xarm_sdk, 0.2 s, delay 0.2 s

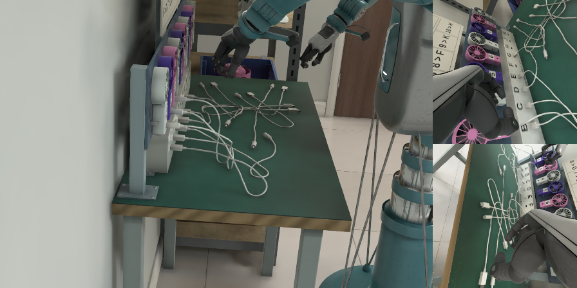R 332 -324 101, 34 -21 -92, 51 86 0, 15, tips 18 26 106, 17 68 108, 7 43 74. L 522 169 191, 33 21 -92, -53 85 0, 11, tips 17 -28 106, 18 -65 108, 6 -44 74. Base. Camera 309 1539 605, 14 -91 -39, -98 -18 6
right.set_servo_cartesian([331.7, -323.7, 100.6, -180.0, 23.6, 149.0])
right.set_gripper_position(131)
right.move_thumb(17.6, 25.8, 106.5)
right.move_index(17.1, 67.9, 107.7)
right.move_middle(6.6, 43.2, 74.2)
left.set_servo_cartesian([522.2, 169.4, 190.7, 179.9, 23.3, -147.8])
left.set_gripper_position(101)
left.move_thumb(16.9, -28.0, 106.1)
left.move_index(17.8, -65.5, 107.9)
left.move_middle(6.0, -43.5, 74.0)
base.move(0.0, 0.0, 0.0)

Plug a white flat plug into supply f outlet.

right.set_servo_cartesian([376.1, -298.8, 96.3, -179.9, 24.4, 137.1])
right.set_gripper_position(134)
right.move_thumb(17.9, 25.3, 106.2)
right.move_index(17.1, 67.9, 107.6)
right.move_middle(6.6, 43.2, 74.3)
left.set_servo_cartesian([522.6, 169.5, 190.4, 179.9, 23.4, -147.9])
left.move_thumb(17.0, -27.8, 106.2)
left.move_index(17.3, -65.8, 107.6)
left.move_middle(5.8, -44.0, 73.3)
